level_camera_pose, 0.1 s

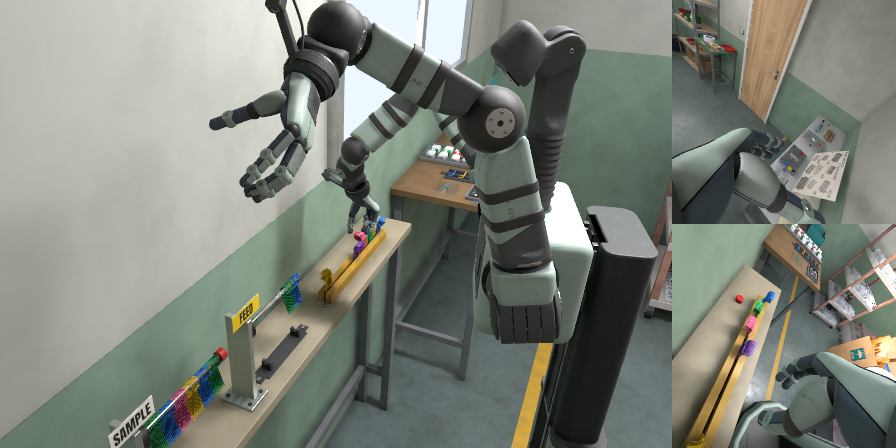R 67 746 1345, -23 96 -18, 78 29 56, 38, tips 12 14 105, 20 65 106, 5 64 105, -8 34 55. L -107 225 575, -86 43 -28, -45 -36 81, 81, tips 13 10 103, 18 -89 104, 3 -89 105, -11 -90 102. Base. Camera 1774, 0 48 88, 100 -1 0
R517687586477596482578529556038t500500500i500500500m500500500r500500500 L473556394414543472455464581081t500500500i500500500m500500500r500500500 B500500500

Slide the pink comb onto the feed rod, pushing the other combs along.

R519690596468594490589533530038i500499500
